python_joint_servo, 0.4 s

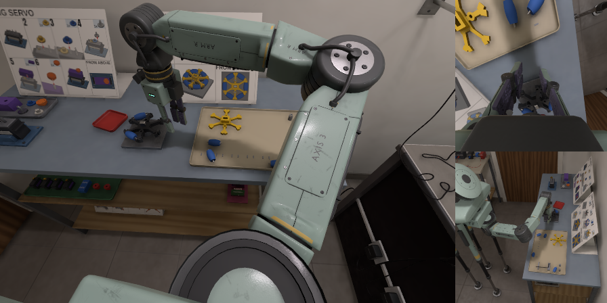R joints 22 110 -81 107 -68 93 10, 605 257 96, 0 -2 -100, -97 24 0, 32. Torso joints 606. Base. Camera 230 16 489, 60 13 -79, 21 -98 0
arm.servo_j([0.391, 1.927, -1.417, 1.863, -1.186, 1.624, 0.177])
arm.gripper.move(0.032)
torso.move(0.606)
base.move(0.000, 0.000, 0.000)

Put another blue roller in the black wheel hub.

arm.servo_j([0.777, 1.860, -1.298, 2.241, -1.264, 1.525, 0.802])
